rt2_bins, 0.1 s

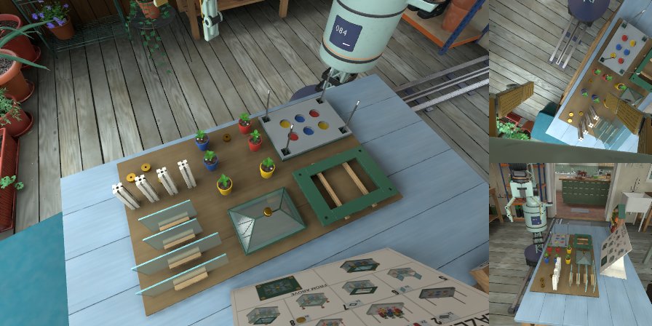R 851 -87 346, 0 -1 -100, 0 100 -1, 176. Base. Camera 1163 424 680, -35 -36 -86, -71 71 -1

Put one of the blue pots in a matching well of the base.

0 128 128 128 128 128 128 0 128 128 133
